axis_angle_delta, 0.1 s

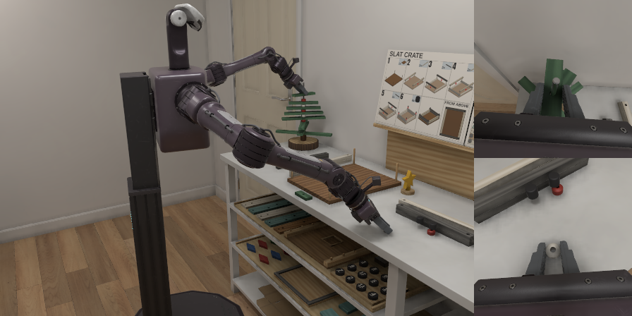R 608 -469 17, 67 -22 -71, -31 -95 0, 22. L 749 515 292, 69 12 -71, 18 -98 0, 29. Base. Camera -155 -1566 668, 24 92 -30, 96 -26 -4

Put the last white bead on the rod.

right position: 0.0 0.0 0.0; rotation: 0.61 -0.79 0.02 0.1; gripper: 0.0
left position: 0.0 0.0 -1.1; rotation: -0.48 -0.74 -0.47 0.1; gripper: 0.0
base: 0.0 0.0 0.0
